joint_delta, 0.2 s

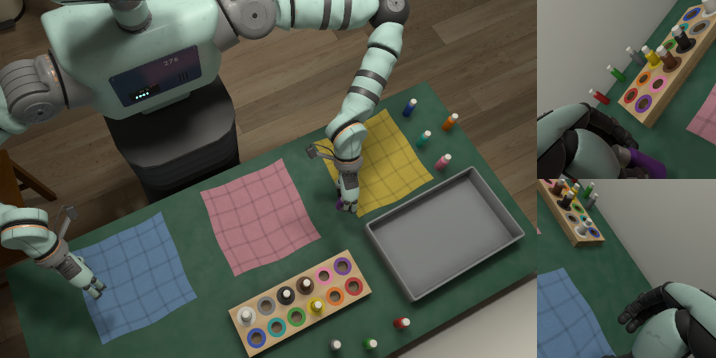R joints 5 71 1 136 81 -85 56, 385 -306 172, 0 0 -100, 97 26 0, 36, tips 13 15 104, 18 64 105, 3 64 105. L joints 48 83 -60 123 60 -57 75, 457 288 114, 0 0 -100, -99 17 0, 18, tips 13 -24 104, 18 -54 105, 4 -55 105. Torso joints 256. Base. Camera 682 -44 1152, -32 17 -93, 45 89 1

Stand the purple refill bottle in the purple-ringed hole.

R500500500499500500500501t500499501i500501500m500501500 L553435497432548463473485t501493498i500505499m500502499 B500500500
